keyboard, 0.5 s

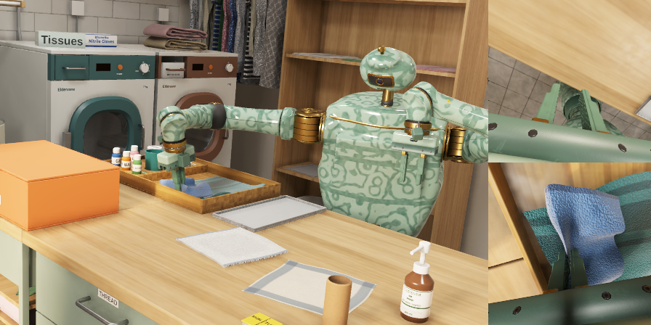R -157 507 1818, 15 98 15, 66 -21 72, 5. L 467 372 1573, 1 100 -1, -88 1 47, 30. Base. Camera 545, 2 22 97, 100 -8 0

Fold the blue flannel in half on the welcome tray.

R> d4 r11 w4 k2 j2 x1
